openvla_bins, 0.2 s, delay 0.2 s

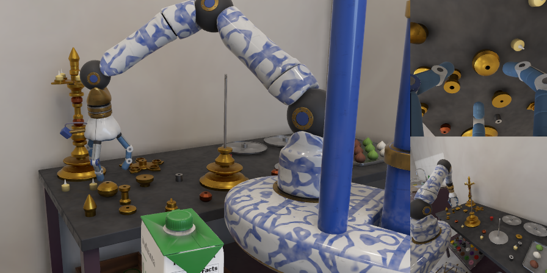R -260 84 1151, 3 93 36, 17 -36 92, 75, tips 0 -46 147, 40 23 146, -39 23 146. Base. Camera 443, 0 -97 -24

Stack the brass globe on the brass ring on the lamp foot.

128 128 127 128 128 128 136 128 128 128 128 128 128 128 128 128 128 128 128
